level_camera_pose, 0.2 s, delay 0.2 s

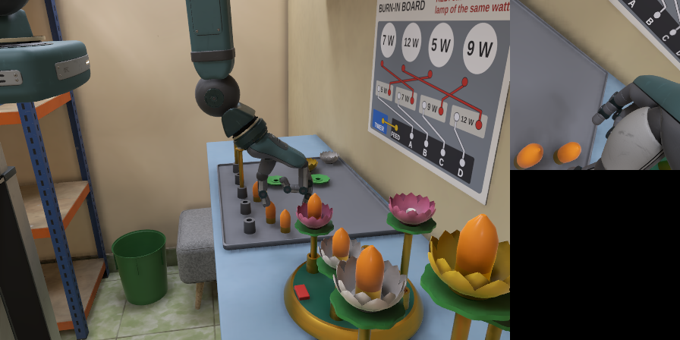R 48 321 669, 0 100 0, 100 0 -6, 39, tips 15 10 124, 15 84 126, 6 44 74. Base. Camera 1193, -1 36 93, 100 3 0
R512580417500600500600500494039t500500500i500500500m500500500 B500500500

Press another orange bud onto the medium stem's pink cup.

R512587417500600500600500494029t500506500i500492500m500500499
